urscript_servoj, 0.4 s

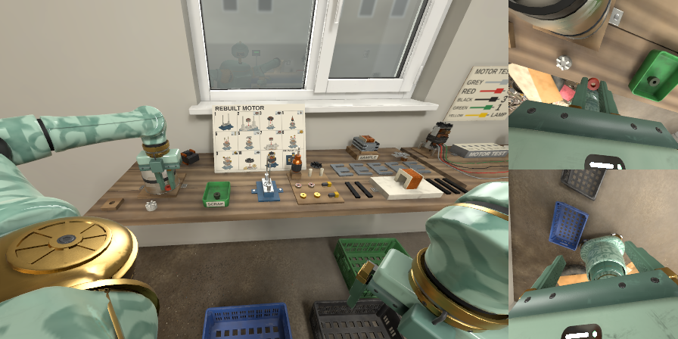R joints 127 11 -100 111 -101 93 -111, 411 13 123, 1 0 -100, 0 -100 0, 110. L joints 82 116 -73 104 129 -100 79, 290 623 91, -2 1 -100, 86 -51 -2, 21. Torso joints 182. Base. Head 50 32. Camera 197 69 455, 55 65 -53, 77 -64 0
servoj([2.2178, 0.1892, -1.7440, 1.9384, -1.7598, 1.6195, -1.9409]) # right
rq_move(0) # right
servoj([1.4320, 2.0312, -1.2794, 1.8086, 2.2558, -1.7521, 1.3701]) # left
rq_move(207) # left
set_torso([0.182])
set_base([0.000, 0.000, 0.0000])
set_head([0.8727, 0.5583])

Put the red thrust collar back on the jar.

servoj([2.2178, 0.1893, -1.7440, 1.9371, -1.7595, 1.6195, -1.9422]) # right
servoj([1.3061, 1.9589, -0.9344, 1.4721, 2.4835, -2.1284, 1.3573]) # left
rq_move(254) # left
set_base([0.000, 0.000, -0.0002])
